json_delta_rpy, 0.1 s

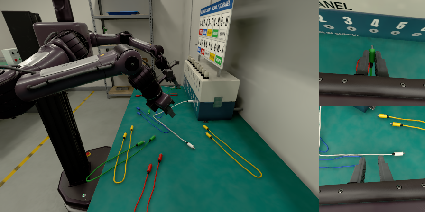R 402 -420 139, 54 18 -82, 31 -95 0, 24. L 653 8 70, 54 -19 -82, -33 -94 0, 11. Base. Camera 189 -916 449, 29 84 -46, 94 -34 -2

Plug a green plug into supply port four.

{"left": {"position": {"x": 6.5, "y": -2.1, "z": -3.2}, "grip": 0.00}}
